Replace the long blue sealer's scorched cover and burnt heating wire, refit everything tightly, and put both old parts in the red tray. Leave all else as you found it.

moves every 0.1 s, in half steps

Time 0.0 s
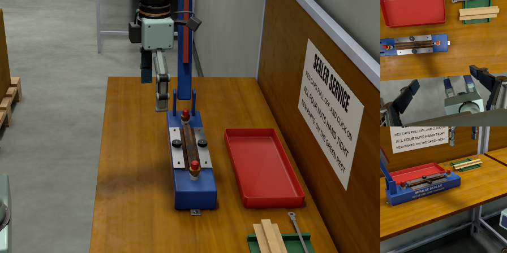C528 R482629526500600499528500404138e404554485

hold
B501502498
B504508492
B507515485
B511522479
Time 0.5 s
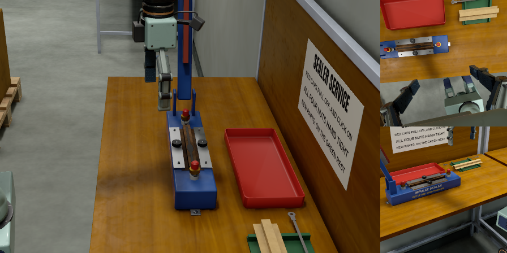C528 R484629528500600500525500403138e405554488

B513527474
B515531470
B516532468
B516531469
B514528472
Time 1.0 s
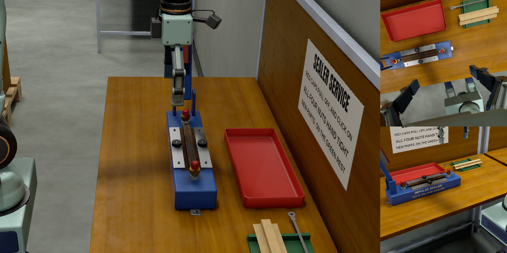C528 R493629534500600500514500401138e410554504

B512524476
B509518482
B505511489
hold
hold
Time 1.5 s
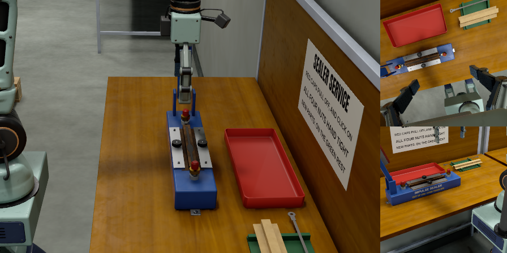C528 R497629537500600499509500400138e413554512

hold
hold
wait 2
R500498500
R500488500e500488500
R500472500e500472500
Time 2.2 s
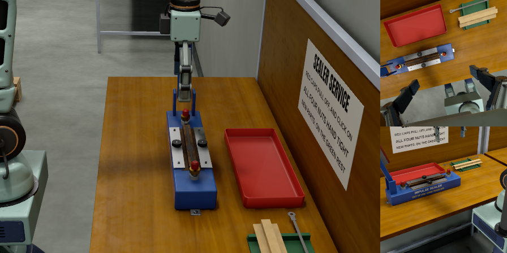C528 R497627537500600500509500400138e413553511

R500458500e500460500
R500448500e500458500
R500450500e500458500
R500458500e500460500
R500462500e500460500
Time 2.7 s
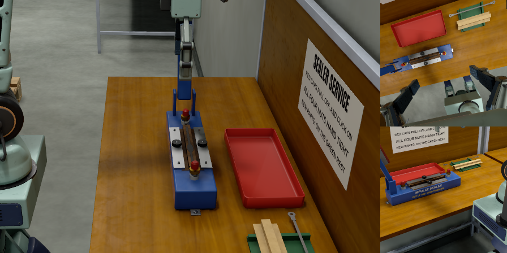C528 R497614537500600500509500400138e413543511

R500462500e500460500
R500466500e500460500
R500480500e500466500
R500494500
hold
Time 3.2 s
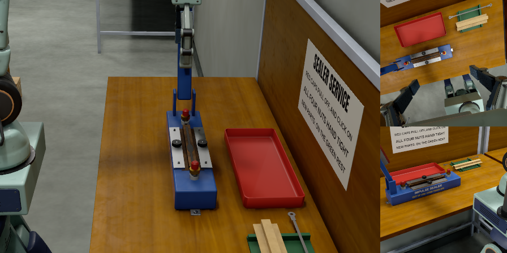C528 R497609537500600500509500400138e413533511

hold
hold
hold
R499522512500526500460
R499546526500554500460
R498564536500574500460
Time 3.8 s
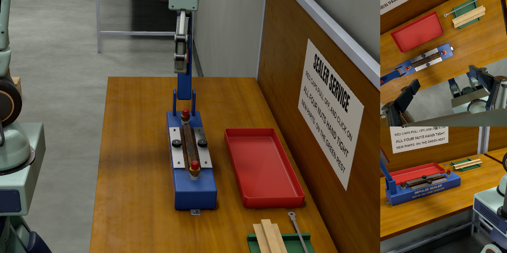C528 R497613539500600499489499401132e414534512

R496572542500588500460
R497578544500596500460
R497580546502598498460
R497582546502598498460
R497580546502598500463
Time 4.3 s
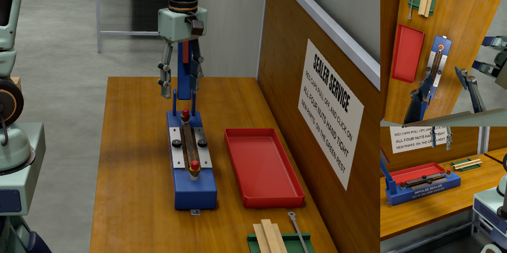C528 R495635551500600499416499445063e420536518

R499580546502598500500
R497578544500596500500
R496576542500594498500
R496574542502590498500
R496566538502582498500
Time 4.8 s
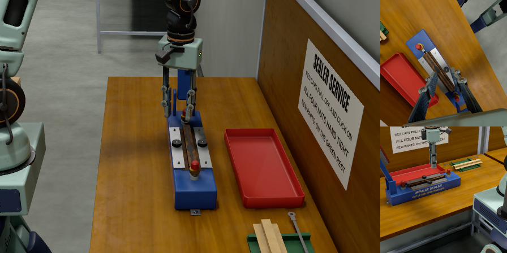C528 R494656563500600500405500531040e429540528

R498558530502570500500
R499548520502558500500
R501538510500546500500
R498520504500526500500
R500506502
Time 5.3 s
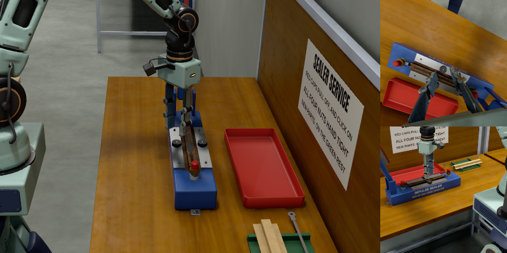C528 R494668568499600500430500572040e433544536

hold
hold
R500514498500500500494
R500528498
R502532498
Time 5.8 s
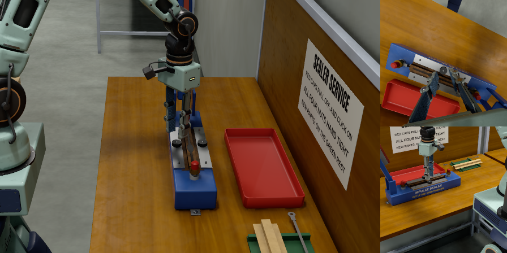C528 R494671568500600500431500572034e434545537

R502528498
R500524498
R500520500
hold
R500502500
